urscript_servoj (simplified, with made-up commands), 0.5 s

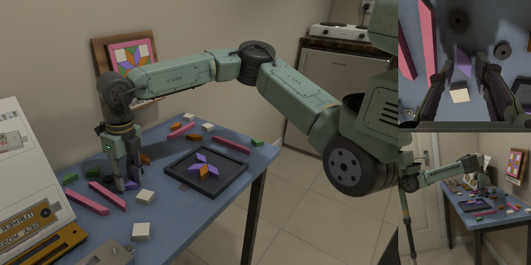R joints 14 105 -93 100 -75 85 63, 636 307 31, 0 0 -100, 38 -92 0, 36. Torso joints 549. Base. Camera 69 488 486, 71 -51 -48, -58 -82 2
servoj([0.2384, 1.8371, -1.6190, 1.7420, -1.3125, 1.4815, 1.0910])
rq_move(179)
set_torso([0.549])
set_base([0.000, 0.000, 0.0000])

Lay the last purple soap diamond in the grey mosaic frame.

rq_move(217)
set_base([0.000, 0.000, -0.0002])
